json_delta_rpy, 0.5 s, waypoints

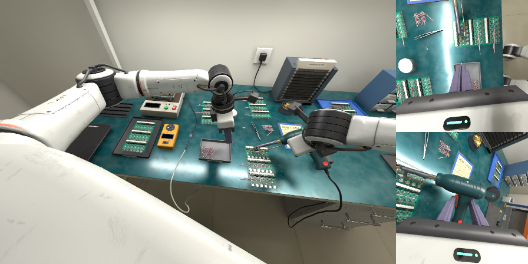R 559 -184 117, 56 -32 -76, 43 -67 60, 43. L 497 81 70, 9 -23 -97, -92 -40 1, 1. Base. Head 27 50. Camera 139 35 519, 57 29 -76, 45 -89 0

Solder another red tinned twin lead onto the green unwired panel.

{"right": {"position": {"x": -0.2, "y": 0.2, "z": 1.4}, "rotation": {"roll": 0.0, "pitch": -0.1, "yaw": 0.0}, "grip": 0.29}, "left": {"position": {"x": 11.7, "y": -64.4, "z": -35.0}, "rotation": {"roll": 0.4, "pitch": -0.2, "yaw": -2.4}, "grip": 0.02}, "base": {"forward": 0.1, "left": 0.0, "turn_left": 0.0}, "head": {"pan": -0.2, "tilt": 0.0}}
